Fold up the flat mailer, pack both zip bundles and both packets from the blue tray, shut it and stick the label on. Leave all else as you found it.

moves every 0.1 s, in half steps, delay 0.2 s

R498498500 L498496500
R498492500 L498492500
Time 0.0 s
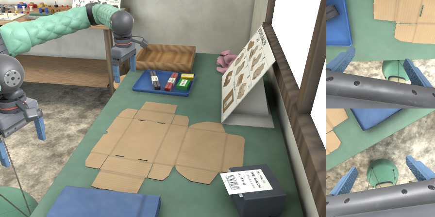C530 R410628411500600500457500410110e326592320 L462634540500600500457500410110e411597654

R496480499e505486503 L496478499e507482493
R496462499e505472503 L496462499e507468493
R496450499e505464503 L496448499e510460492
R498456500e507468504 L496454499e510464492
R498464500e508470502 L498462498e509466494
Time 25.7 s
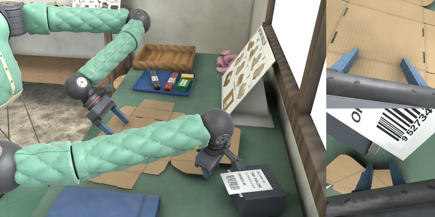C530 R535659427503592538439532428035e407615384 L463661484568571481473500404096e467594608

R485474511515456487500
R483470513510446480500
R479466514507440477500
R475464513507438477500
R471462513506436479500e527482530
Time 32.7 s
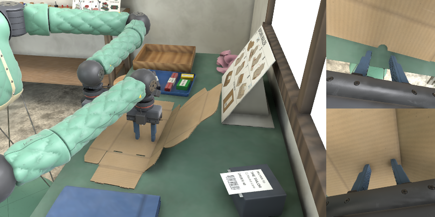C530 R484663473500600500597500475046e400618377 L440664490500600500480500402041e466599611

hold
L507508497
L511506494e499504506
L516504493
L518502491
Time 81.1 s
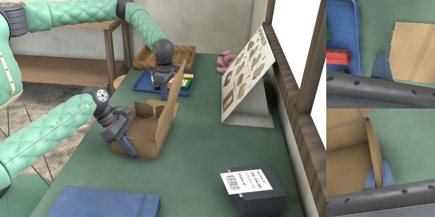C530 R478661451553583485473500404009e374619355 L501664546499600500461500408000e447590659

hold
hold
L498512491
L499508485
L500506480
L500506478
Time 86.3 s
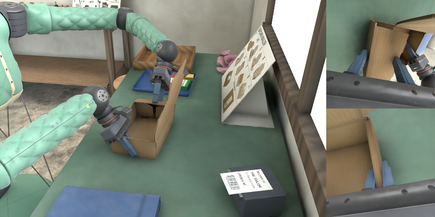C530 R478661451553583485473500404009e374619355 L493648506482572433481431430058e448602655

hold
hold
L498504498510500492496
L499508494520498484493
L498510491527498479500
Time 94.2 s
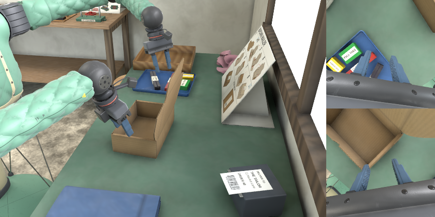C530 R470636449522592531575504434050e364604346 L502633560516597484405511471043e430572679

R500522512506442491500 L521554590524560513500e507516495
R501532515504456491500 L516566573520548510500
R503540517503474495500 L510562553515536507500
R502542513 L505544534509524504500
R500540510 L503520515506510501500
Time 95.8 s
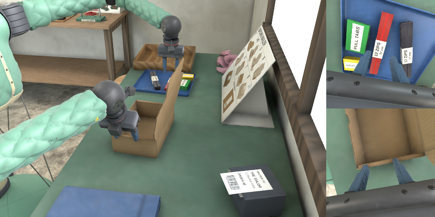C530 R471647453512589543596500474054e366612349 L509649584500600500403500524043e428576681

L503514496500500500497
L505530495
L505544495
L502542498500500498500e518514483
L498540498
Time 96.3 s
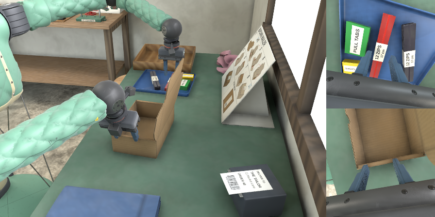C530 R471647453512589543596500474054e365612349 L510655583499600500403499524040e430578679

L498532498
L498520498
hold
hold
L496496499500500500497
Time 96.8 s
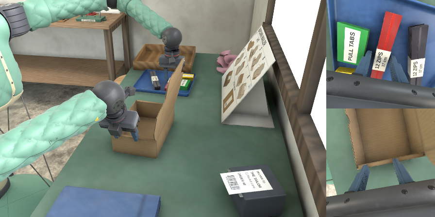C530 R471647453512589543596500474054e365612349 L510662583500600500403500524040e430579679

hold
hold
L498498498500500500497
hold
L498498498500500500497
hold
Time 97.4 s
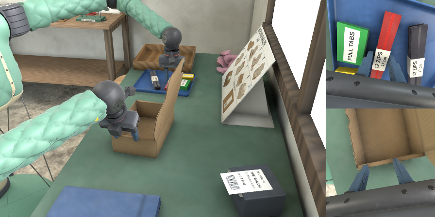C530 R471647453512589543596500474054e366612349 L510662583500600500403500524034e430579679

L498500500500500500497
hold
L498498500500500500497
hold
L498498498500500500497
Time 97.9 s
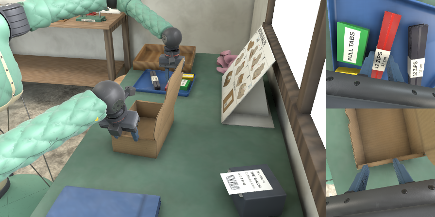C530 R471647453512589543596500474054e366612349 L510662583500600500403500524027e430579679

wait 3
L496474499
L496446497
L496422489
L494412478e516478483
L487406454e524466472
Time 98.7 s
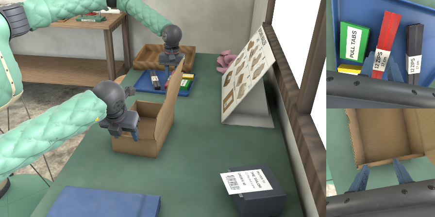C530 R471647453512589543596500474054e365612349 L510655583500600500403500524027e429577680

L480406429500502500500
L471428402
L468454385
L466482377e565488419
L464498374500502500500e564490417
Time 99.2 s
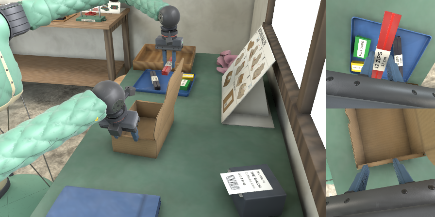C530 R471647453512589543596500474054e366612349 L505634566500600500403500525027e437569670

L465514379e562498413
L464526383500502500500e561510410
L466524387e557514411
L461516390e550508414
L460508396
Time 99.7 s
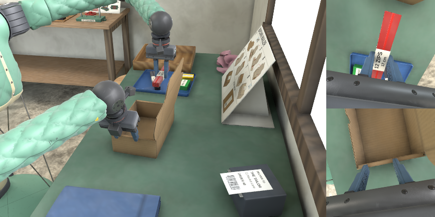C530 R471647453512589543596500474054e366612349 L496636536500600500403500526027e451566650

L458502396
L458500394e540508410
L458500396500502500500e537504407
L458500396e535508407
L460500402e530512412
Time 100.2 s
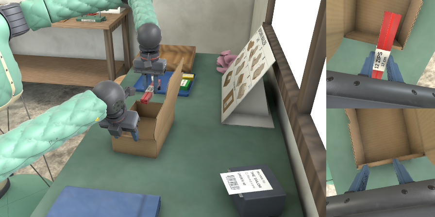C530 R471647453512589543596500474054e366612349 L486638509500600500403500526027e460564628

L466500414e524512423
L473502429e518512430
L482514445
L487532461
L492552478
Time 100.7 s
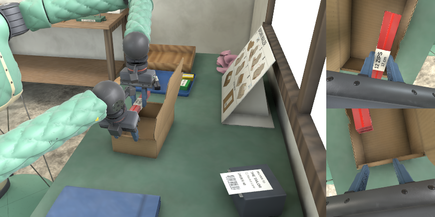C530 R471647453512589544596500474054e366612349 L478639487500600501404500527027e465564609

L496562491
L498572500e508550491
L498576500e507552493
L498562500e506546491
L498546500e504534491
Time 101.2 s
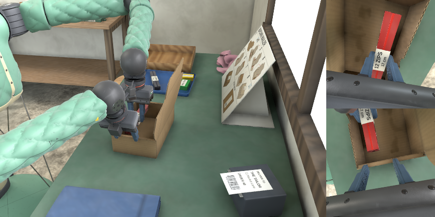C530 R471647453512589543596500474054e366612349 L477654483500600500404500527027e467573605

L498522498e503526496
Le502522498
L498498498
hold
hold
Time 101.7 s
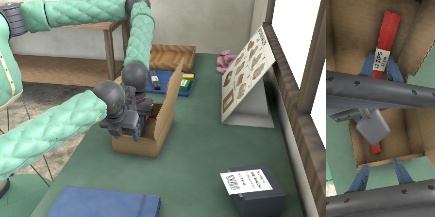C530 R471647453512589543596500474054e366612349 L477662483500600500404500527027e468576605

hold
L496500499500500500512
hold
hold
hold
hold
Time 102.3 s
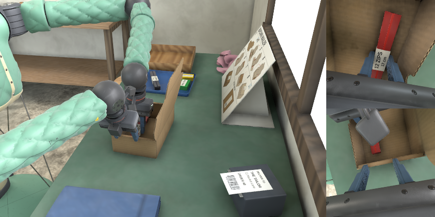C530 R471647453512589543596500474054e366612349 L477662483500600500404500527039e468576605

hold
L498486498
L498462498
L498434498e497476504
L498410500e495464503
L503402515e492462521
L510418543500498500500e487474542
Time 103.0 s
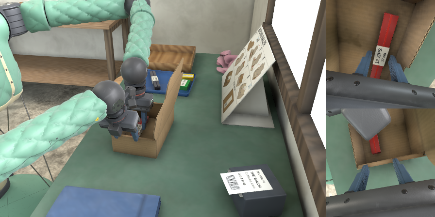C530 R471647453512589543596500474054e366612349 L477653483500600500404500527039e467569606

L519448577500494500500e482488570
L527476601500494500500
L531494612500494500503
L532498617500492500500e471522596
L530498614502492500500e467518593
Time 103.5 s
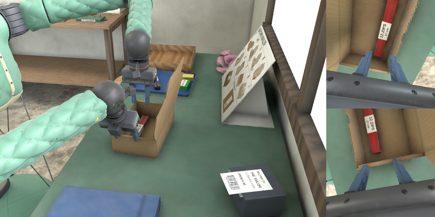C530 R471647453512589543596500474054e366612349 L482638500500600500403500524039e461565626

L530498614502494500500e461514592
L525496617502492500500e457518591
L522486617500488500500e454518589
L511476618500486500500e447512589
L500472622500482500500e438512594
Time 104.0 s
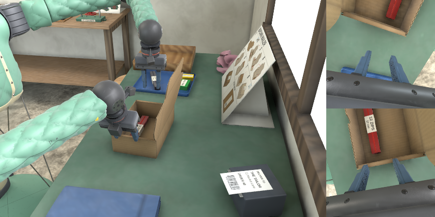C530 R471647453512589543596500474054e366612349 L490637531500600500401500517042e449566652

L493476625502480500500e435516591
L491486629502478500500e429518592
L491504627502478500500
L492520621502478500500
L493542605502482500500
